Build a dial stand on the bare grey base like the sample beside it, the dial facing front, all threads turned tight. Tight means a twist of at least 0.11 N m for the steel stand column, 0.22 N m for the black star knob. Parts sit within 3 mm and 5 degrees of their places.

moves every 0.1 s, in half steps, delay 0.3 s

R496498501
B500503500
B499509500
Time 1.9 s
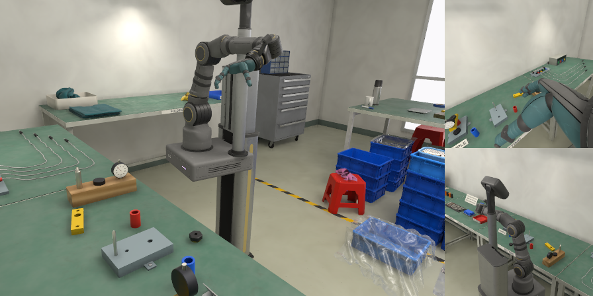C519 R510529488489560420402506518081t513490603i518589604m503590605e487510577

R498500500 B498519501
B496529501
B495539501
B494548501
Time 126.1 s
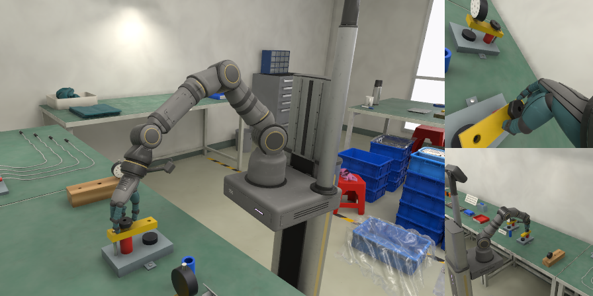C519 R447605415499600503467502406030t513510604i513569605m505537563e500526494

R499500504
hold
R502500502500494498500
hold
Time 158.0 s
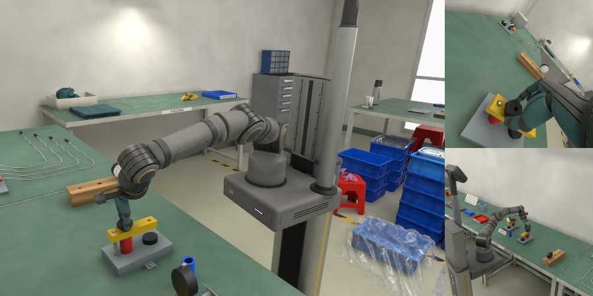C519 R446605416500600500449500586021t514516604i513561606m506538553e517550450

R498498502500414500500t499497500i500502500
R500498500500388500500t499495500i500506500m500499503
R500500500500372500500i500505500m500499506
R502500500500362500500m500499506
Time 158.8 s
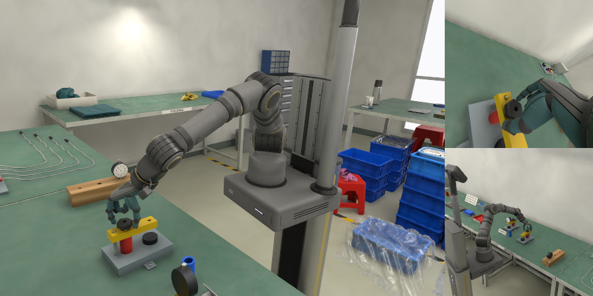C519 R446605415500600500401500516030t513510604i513568606m506536559e528530459

R498496500498382500500
R496494499498386502500t500501500
R501494496498378500500
R498496498498370500500i501498500
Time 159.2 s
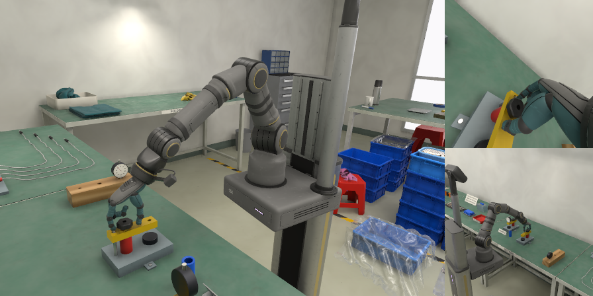C519 R446606416501600501414502449031t513509604i512569606m505536562e520521474

R496490499496362498500
R494490501494362497500
R496492503494374497500
R495498505496394498500
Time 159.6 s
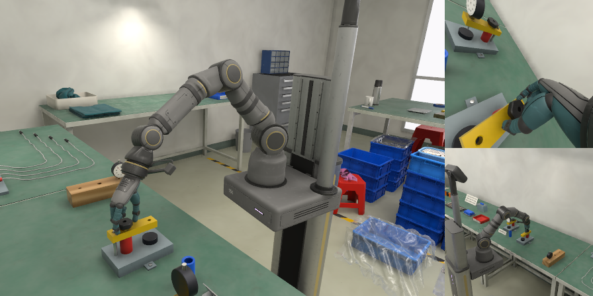C519 R447606415500600503464502407030t513510604i513569606m505536562e504524490

R497500506496430498500
R499502504498462498500
hold
hold
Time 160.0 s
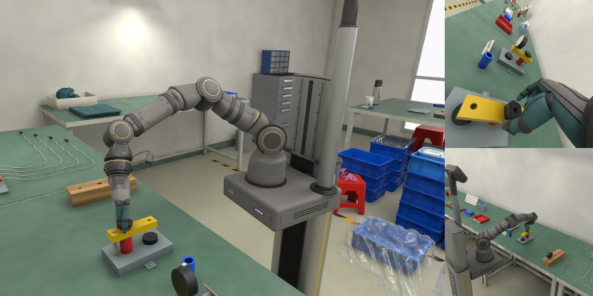C519 R446605415499600500528500404030t513510604i513568606m505536562e489539496

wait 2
R498498500500504500500t500505500i500495500
R498498500502508500500
R498498500502514500500i500495500
R500498500502518500500t500504500i500495500
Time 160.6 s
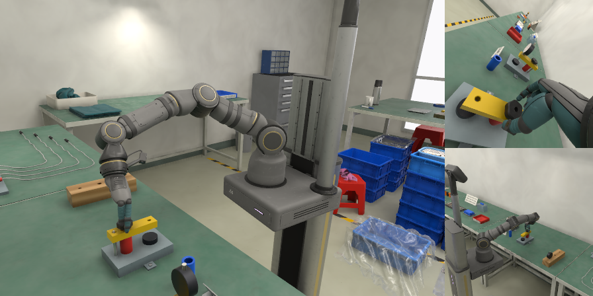C519 R446605415500600500539500408030t513510604i513568606m505536562e486543494

R500498500500526500500t500499500i500494500
R500498500500538500500i500494500
R498500500500562500500t500506499i500495499
R498500502500586500500t501513498i501489497m501500498
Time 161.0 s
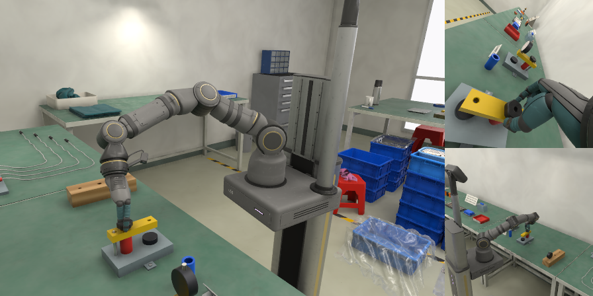C519 R446605415500600500533500406023t513514605i513563606m505536562e487542494

R498500502500610500500t501518496i501484495m501500497
R500502502500624500500t502517497i501485496
R500502502500626502500t502517497i502484496m500500497
R498500504500624502500
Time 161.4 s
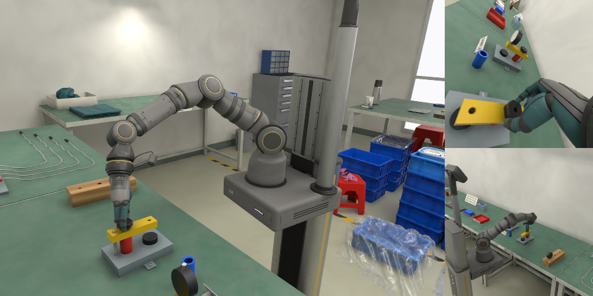C519 R446605415500600501506501400021t512514604i513559605m505536562e491535496

R498500504500620502500m500500497
R498498504498616500500
R499498504500618502500
R499498504500624502500t503515497m500500497
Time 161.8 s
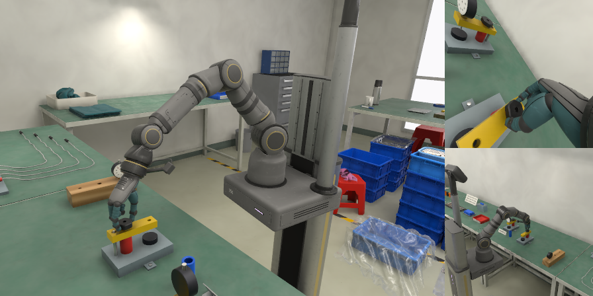C519 R446605415501600501444502417019t511516604i513560605m506536558e506523488

R500498502502632502500
R500498502503636504500
R500498502504640502500
R500498502504640502500m500501499
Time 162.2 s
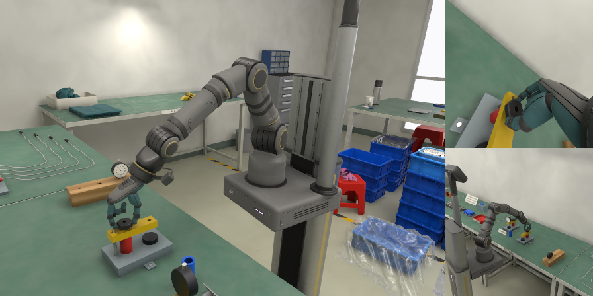C519 R446605415502600499406502466019t512517604i514560606m506536555e522522472

R502498502502636502500
R504500502502622502500
R504500501502600500500
R504500501500564500500
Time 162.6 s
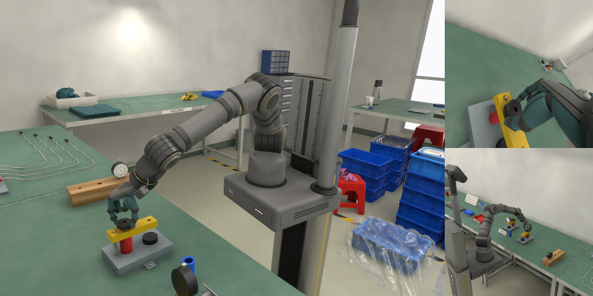C519 R445605415501600499408501539020t513516604i514560606m506537553e527533457

Rt503516496
hold
R502498500500502498500
hold
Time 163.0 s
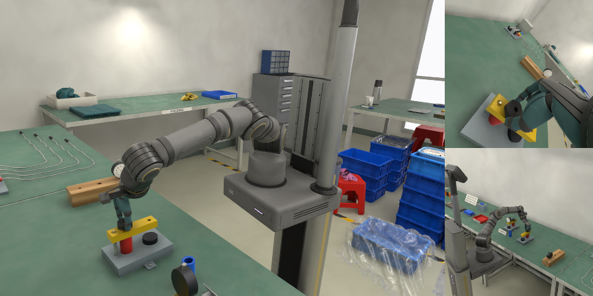C519 R446605415499600500445500584020t512516604i514560606m506537553e518549450

hold
hold
R502498500500496500500t502514498i501485496
R502498500500490500500t501506499i500493498
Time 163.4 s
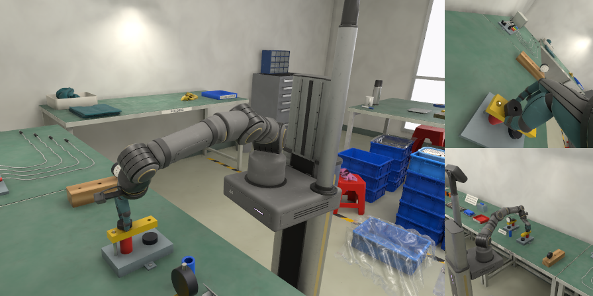C519 R446605416500600500449500586020t513517604i514560606m506537553e517550450

R502498500500480500500t500499500i500501500
R500498502500468500500
R500498502500442500500t499498500i500501500
R498498502500416500500t499498500i500501500
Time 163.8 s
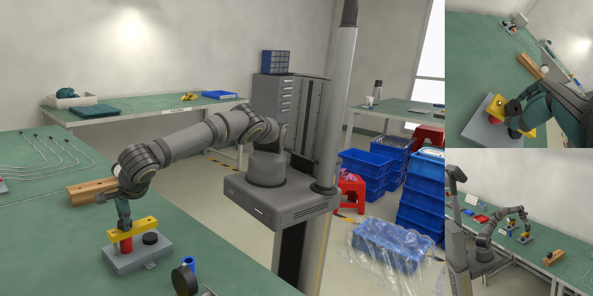C519 R446605415500600500448500585020t514516604i513561606m506537553e517550450

R498498500500390500500t500496500i501503500
R500500500500376500500t499493500i500506500m500499504
R502500500500368500500t499495500m500499506
R502500500498364500500t499499500i499503500m500499507
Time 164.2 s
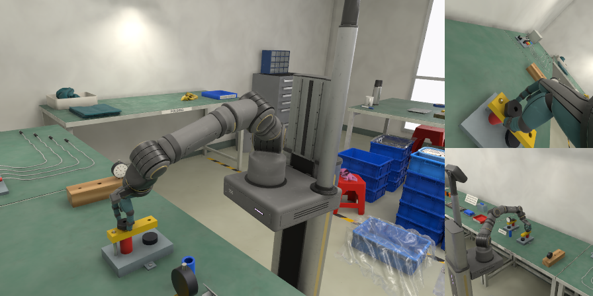C519 R446605415500600500424500565024t513514604i513564606m506537553e523542451

R502500500498364498500t500501500m500500505
R500500500498364500500m500500504
R500498500498370500500
R498496500498376502500
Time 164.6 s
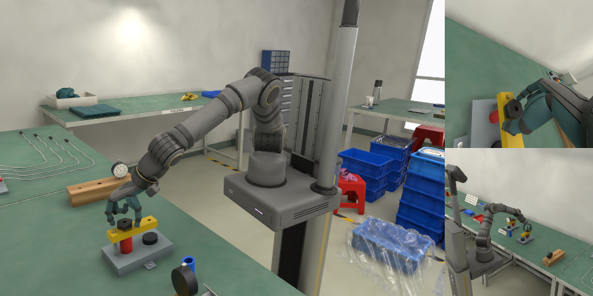C519 R446605415501600500400501500031t513509604i513569606m506536559e528527461

R496494499498378502500
R499494496498374502500
R501494496496368499500i502498500
R496492498494364499500
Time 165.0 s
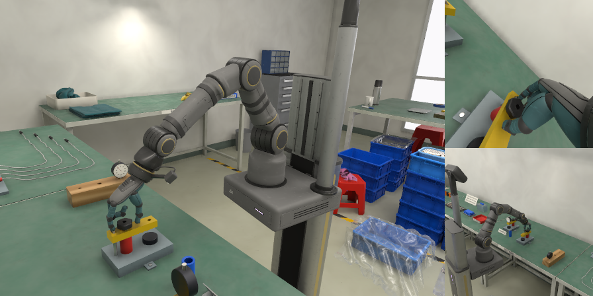C519 R446606416501600502423502436031t513510604i511570606m506536562e516521478

R496490501494372497500
R496494503496384498500
R497498506498414498500
R498500504498448498500i500501500
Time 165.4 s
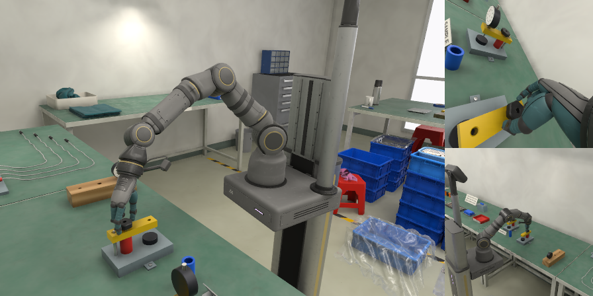C519 R447605415499600502482502402030t513510604i513568606m506536562e499527493

hold
hold
hold
hold
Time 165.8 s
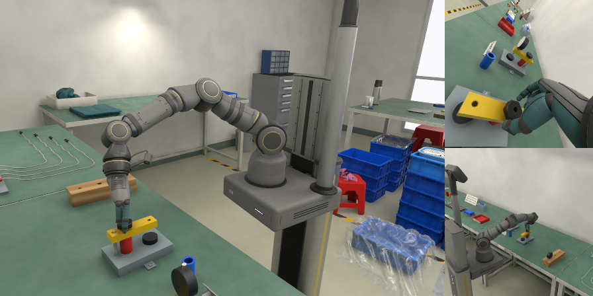C519 R446605415500600500527500404030t513510604i513568606m506536562e489539495

R500500502500504500500t500504500i500497500
R500500502500508502500t500505500i500495500
R500500502500514502500t500505500
R500500502500518500500t500504500i500495500
R500500500500526500500t500499500i500495500
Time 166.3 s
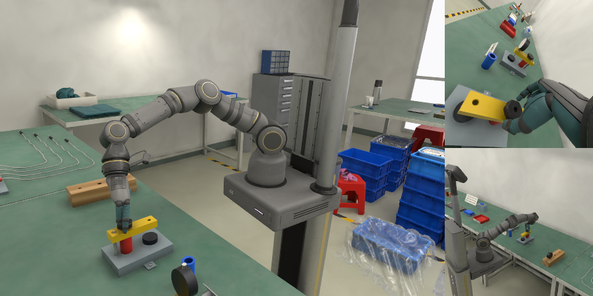C519 R446605415500600500528500404028t513512604i513567606m506536562e488540495

R500500500500538500500i500495500
R500500500500560500500t500504499i500497499
R498500502500584500500t501511499i501491498m500500498
R498500502500606500500t501516497i501486496m500500497
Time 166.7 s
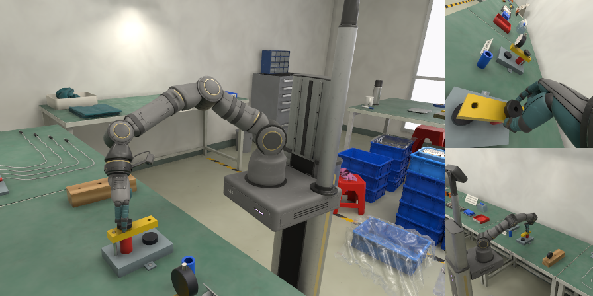C519 R446605415500600500518500402023t513514604i513562606m506536562e489538496

R500500502500620500500t502516497i501485496
R500500502500622502500t502516497i501484496m500500497
R498500504500618502500i502484496m500500497
R498498504498616502500t503515497
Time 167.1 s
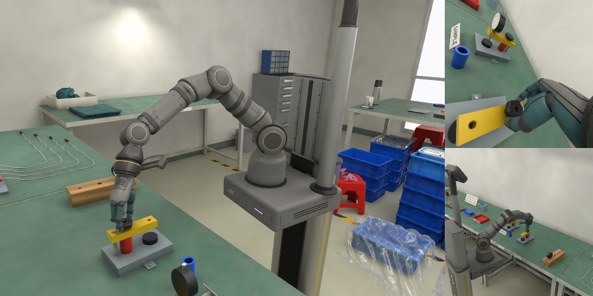C519 R446605415500600501474501403020t512516604i513560605m506536560e496529495

R498498504498614502500m500500497
R498498502500618502500
R498498502502624502500
R498496502502630502500m500501498e559554399
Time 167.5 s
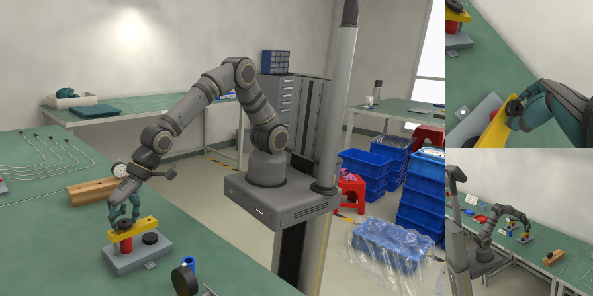C519 R446606415501600501422501438019t512517604i513561605m506536557e513521482

R500496502503632504500
R500496502504634502500
R500498502504634502500
R502498502502628502500
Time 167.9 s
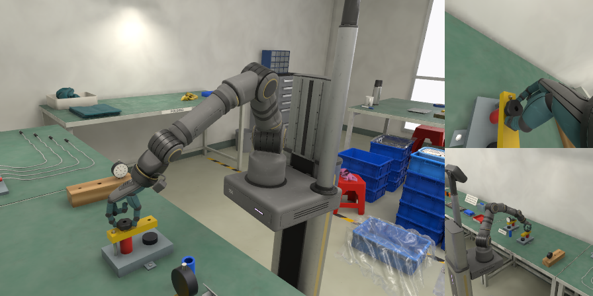C519 R446605415502600499400502499020t513517604i513561605m506537554e526525465

R502498502502616502500
R504498502500594500500
R502498502500560500500
hold
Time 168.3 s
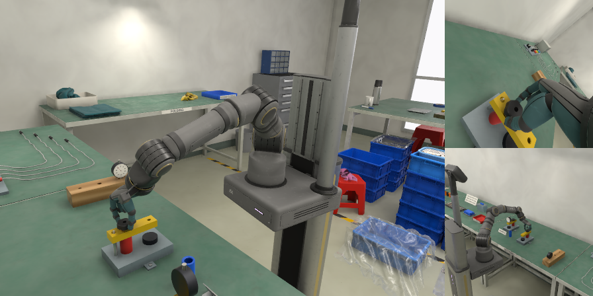C519 R446605415500600500423500564020t512516604i513560605m506537553e525538453

R502498502
hold
hold
R502498502500496500500t501513498i501486497m500501499
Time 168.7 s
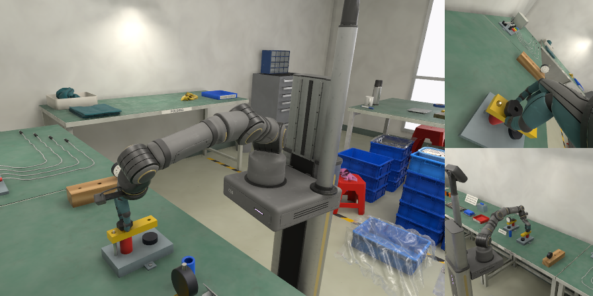C519 R446605415500600500449500586020t512516604i513560605m506537553e517550450

R502498502500490500500t500506499i500494499m500500499
R502498502500480500500t500499500i500501500m500499500
R500498502500468498500m500499501
R500498502500442500500t499498500i500501500
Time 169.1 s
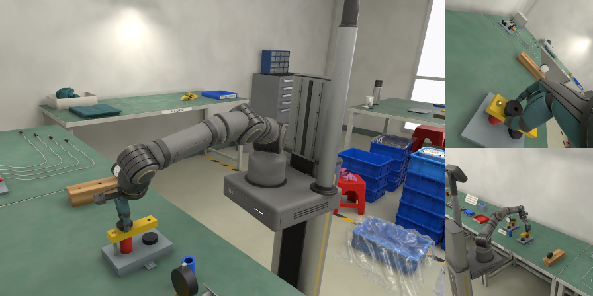C519 R446605416500600500449500586020t513516604i513560605m506538553e517551450

R498498502500414500500t499498500i500501500
R500498500500388500500t499496500i500504500
R502500500500372500500t499495500i500506500m500500504
R502500500500364500500t500497500m500500505
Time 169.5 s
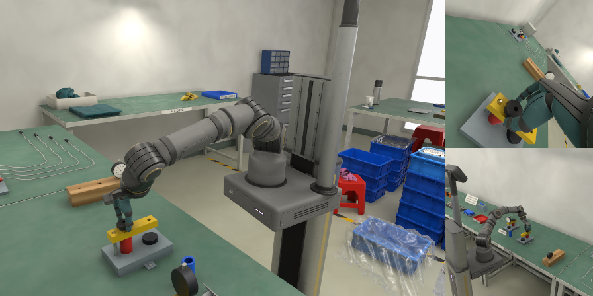C519 R446605415500600500433500574023t513514604i513563605m506537554e520546450

R502500500500360500500m500500505
R502500500500362500500m500500505
R500500500498366500500
R500498500498374500500
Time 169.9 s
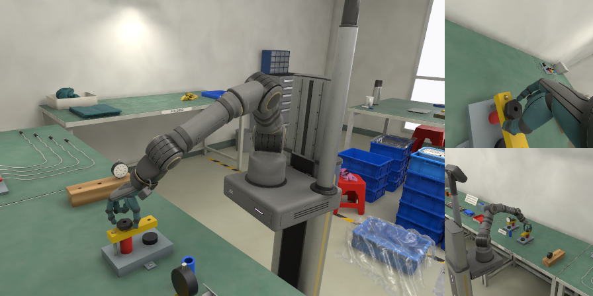C519 R446605415501600501401500516030t512510604i513568605m506537558e528530458

R496496499498380502500
R496494499498382502500
R499492494496374499500
R503492492496366499500i503498500m500500501
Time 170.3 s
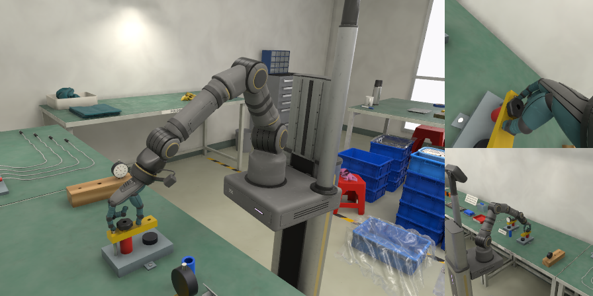C519 R446606416501600502415502448031t513510604i512569605m506536562e520521474

R498494498496362498500
R494490501494364497500i500499500
R496492503494376497500
R497498506496400498500
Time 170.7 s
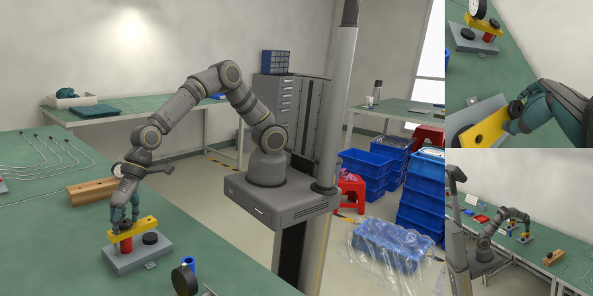C519 R447606415499600503466502406031t513510604i513569605m506536562e503524491

R499502506498436498500
R499502504
hold
hold
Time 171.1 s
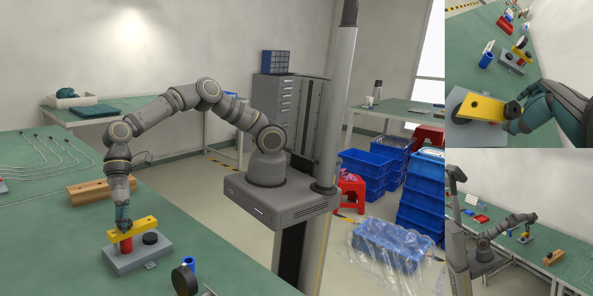C519 R446605415499600500529500404030t513510604i513568605m506536563e489539495

hold
R500500500500504500500t500502500i500498500
R500500500500508500500t500505500i500495500
R500500500500514500500t500505500i500495500
R500498500500518500500t500505500i500495500
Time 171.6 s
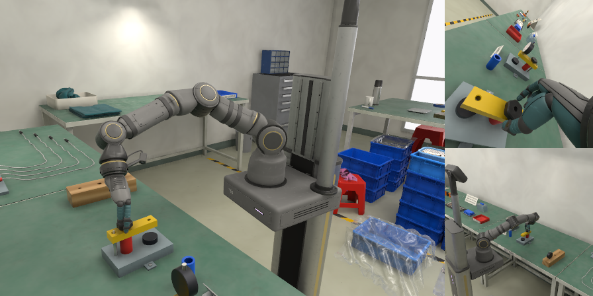C519 R446605415500600500537500407030t513510604i513568605m506536563e487543494

R500498500500526500500t500504500i500495500
R500498500500540500500t500499500i500495500
R500498500500570500500t501506499i501494499
R500500500500602500500t502521495i502481495m500500498
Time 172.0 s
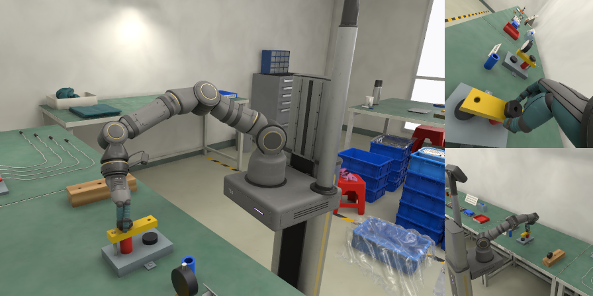C519 R446605415500600500532500405024t513514605i513563605m506536563e487541494

R500502502500628500500t504535488i504471488m500500497
R500502502500638500500t505537486i505468485
R498500504500634500500t507537485i505466484m500500497
R498500504498626502500m500500497
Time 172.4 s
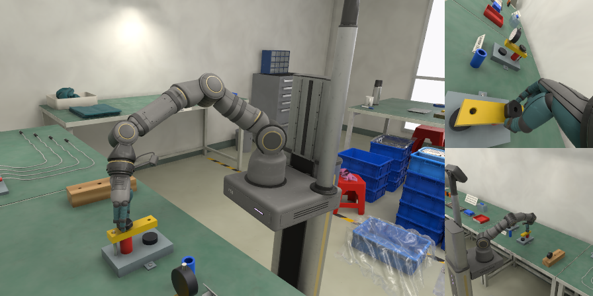C519 R446605415500600501502501400021t512515604i513560605m506537562e492534496

R498498504498618502500t510536486
R498498504500618502500m500500497
R498498504500618502500
R498498504502620502500
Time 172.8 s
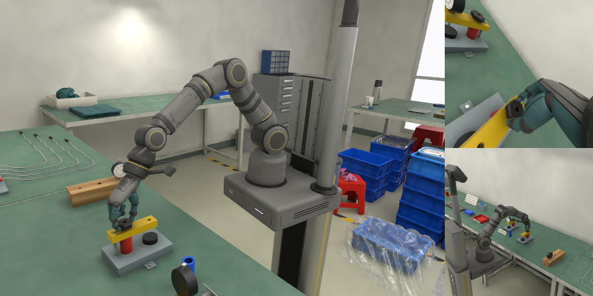C519 R446606415501600501436502423018t508517604i514559605m506537558e509521485

R499496504503620504500t511536486m500500498
R499498504504616502500
R501498504504610502500
R501498504502600502500t511536485m500501499
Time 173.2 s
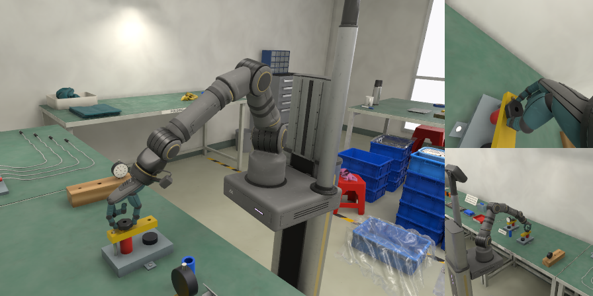C519 R446605415502600499403501476018t509517604i514559605m506537555e524523469

R501498504502592500500
R502498502502582500500
R502498502502572500500
R504498502502560500500
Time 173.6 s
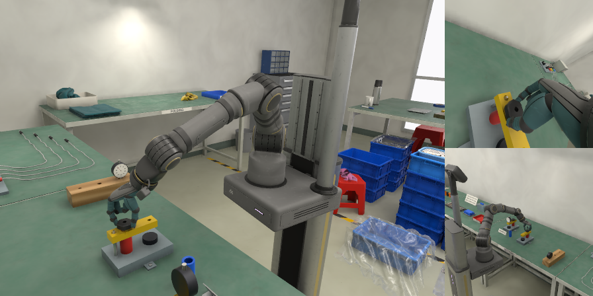C519 R446605415500600499406501534019t509517604i514559605m506537554e528532457

R503498504500548500500t515536485m500500499
R503498504500532500500
hold
hold
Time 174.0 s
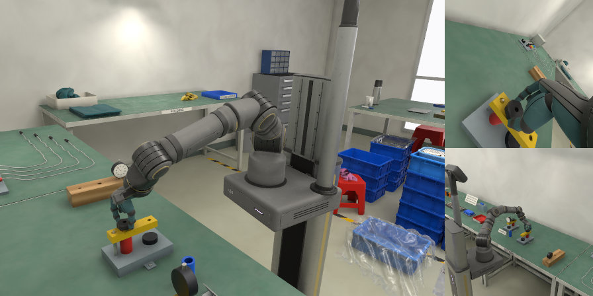C519 R445605415500600500427500569018t506518604i515559605m506538553e524542451

R502498502500504498500t517537484
hold
hold
hold
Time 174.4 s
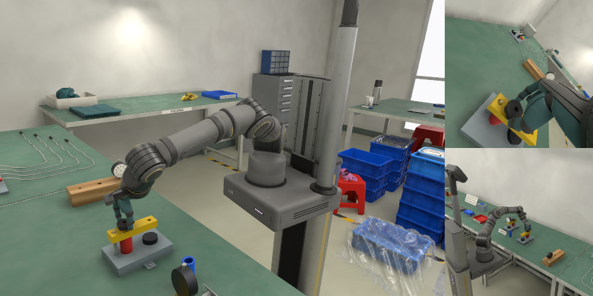C519 R446605415499600500437499577018t507518604i515559605m506538552e521546450

Rt518537484
Rt510520495i500481494
Rt499500500i500499500
R502496500t499499500i500501500
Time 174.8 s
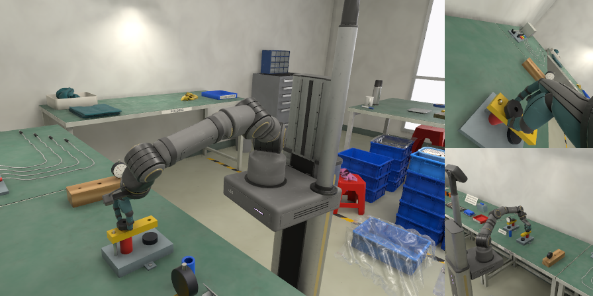C519 R446605415500600500437500578018t507518604i515559605m506538552e521546450

Rt500499500i500501500
Rt501498500i500501500
R500498502t501498500i500501500
Rt502492500i499508500m500499504
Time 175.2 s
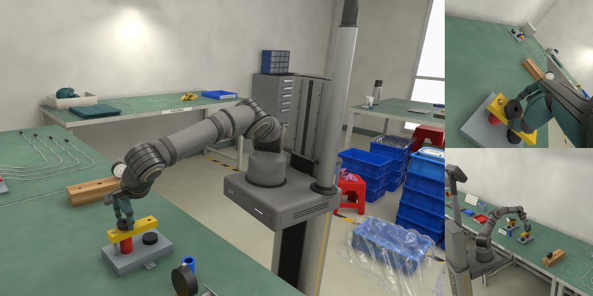C519 R446605416500600500437500578021t506516604i515561605m506538552e521546450

Rt504494500i498510499m500499505
Ri498507500m500500505
Rt503500501i498500500m500500505
Ri499497500m500500505
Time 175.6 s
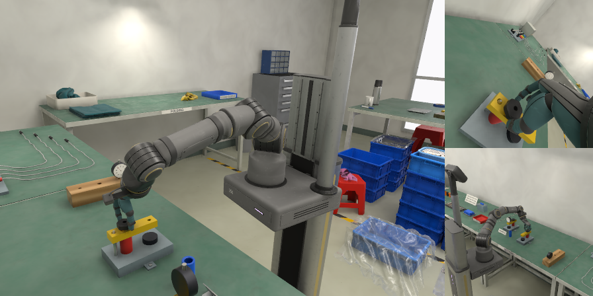C519 R446605415500600500438500578026t508513604i515565606m506537553e521546450

hold
R500494502t501501500
R500472502
R497446510
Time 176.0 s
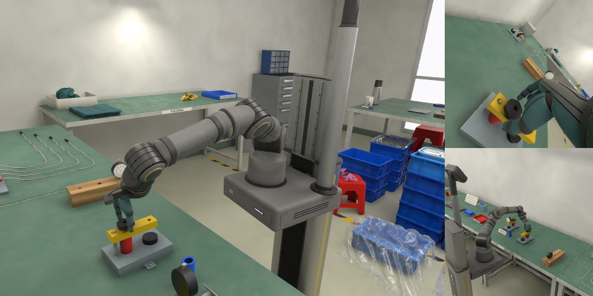C519 R446605415500600500438500578031t511509605i513570605m506537560e521546450

R487434539495500505500
R478440576493500509500
R470456611488500513500
R465472633488498515500
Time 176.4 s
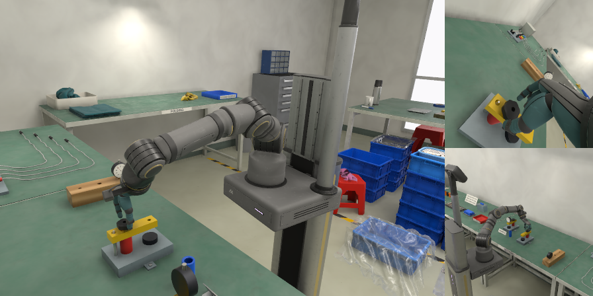C519 R446602416500600500438500578030t512510605i513569605m506537562e521545451

R464482643486498514500
R463488645488498517500
R463490645488500517500
R463492647488500517500
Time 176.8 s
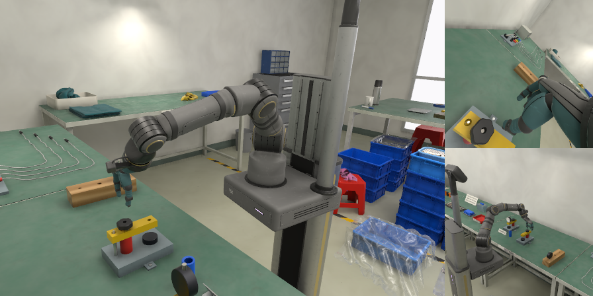C519 R442594429494600495438500578030t512510605i513569605m506537562e526533457

R461496646486500516500
R461500646486500516500
R461504646486500516500
R461506644488500517500
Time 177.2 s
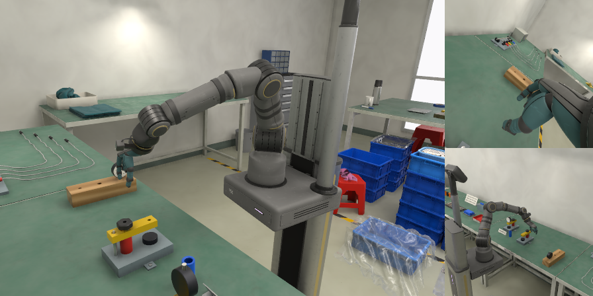C519 R436592451485598488437500578030t512510605i513569605m506537562e530522467

R461510644488500517500
R462514642488500517500
R462516640486500516500
R462516636488500517500
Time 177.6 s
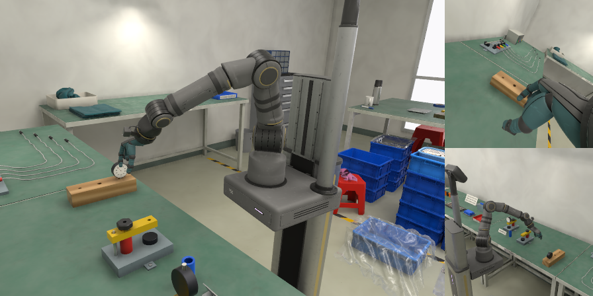C519 R429592473477595480437501577030t512510605i513569605m506537562e529516477

R466514627488500515500
R469512613490498513500
R473510597491498511500
R478508580493500511500
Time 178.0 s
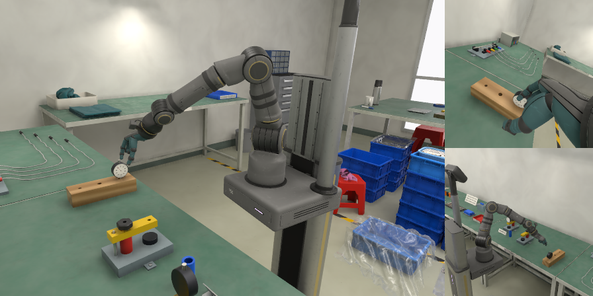C519 R423594495469591474436501577030t512510605i513569605m506537562e525514485

R485504555
hold
R496500512
hold
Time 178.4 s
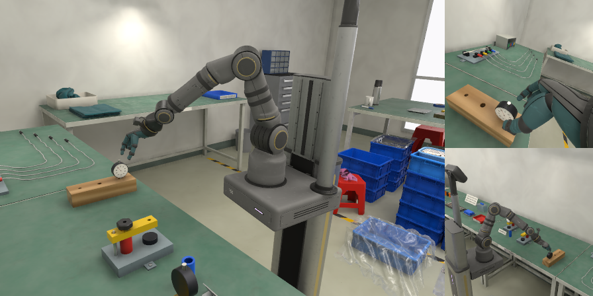C519 R419596511464588469436501576030t512510605i513569605m506537562e519514495

hold
hold
R493516495t500505500i500495500
R485532488
